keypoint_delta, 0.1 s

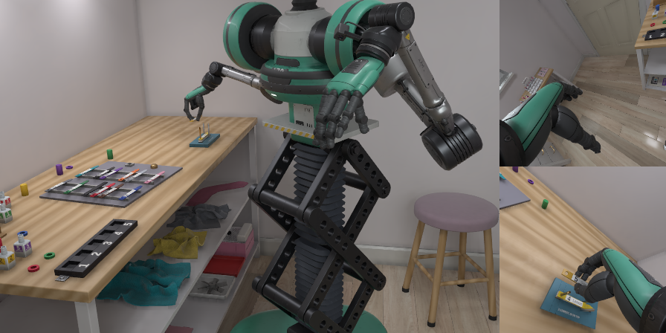R -239 461 2067, -3 100 1, -96 -4 28, 9, tips 16 34 124, 25 58 126, 7 58 126, -10 43 56, -22 42 51. L 158 243 916, 0 100 0, 79 0 62, 96, tips 15 12 123, 21 -106 124, 4 -106 125, -13 -107 122, -28 -104 102. Base. Camera 576, -1 31 95, 100 4 0

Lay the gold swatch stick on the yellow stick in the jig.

R516507522492500504509501499t502517494i498491497m499492497r500499500l501500501 L500500500 B500500500
